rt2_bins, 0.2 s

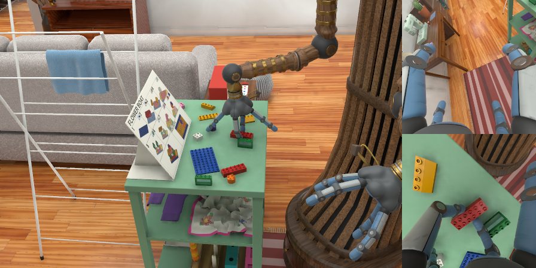R 418 -282 785, -8 8 -99, 66 75 0, 33, tips 0 -26 179, 146 0 157, 0 26 179, -146 0 158. L 590 492 1041, 71 -27 -65, -29 -95 8, 195, tips 0 110 179, 110 0 179, 0 -110 179, -110 0 179. Base. Camera 1195 1073 1869, -33 -75 -57, -90 44 -7

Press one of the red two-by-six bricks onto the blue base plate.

0 128 128 128 128 128 128 236 128 131 128 128 128 128 128 125 128 128 128 128 128 128 128 128 128 128 0 128 128 128 128 128 128 128 128 128 128 128 128 128 128 128
